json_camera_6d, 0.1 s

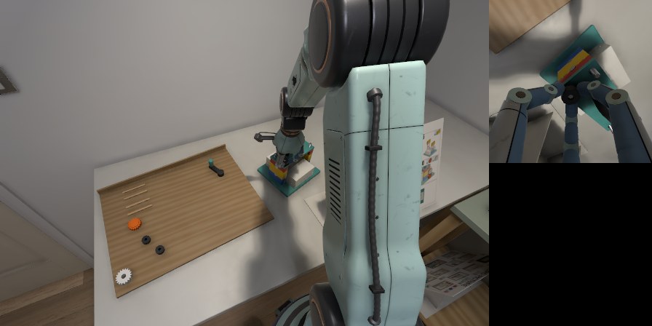R 134 -9 800, 2 57 82, 52 -71 47, 20, tips 0 -17 145, 15 10 147, -15 10 147. Base. Head -39 48. Camera 722, 0 -67 -74
{"arm": {"position": [0.134, -0.009, 0.800], "rotation": [-0.852, -0.421, 0.312, 0.524, -0.709, 0.472], "gripper": 0.020, "thumb": [0.000, -0.017, 0.145], "index": [0.015, 0.010, 0.147], "middle": [-0.015, 0.010, 0.147]}, "base": [0.000, 0.000, 0.000], "head": [-0.680, 0.838]}

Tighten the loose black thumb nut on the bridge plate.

{"arm": {"position": [0.133, -0.008, 0.799], "rotation": [-0.511, -0.700, 0.499, 0.859, -0.432, 0.273], "gripper": 0.005, "thumb": [0.000, -0.012, 0.143], "index": [0.003, 0.003, 0.140], "middle": [-0.005, 0.000, 0.140]}, "base": [0.000, 0.000, 0.000], "head": [-0.678, 0.838]}
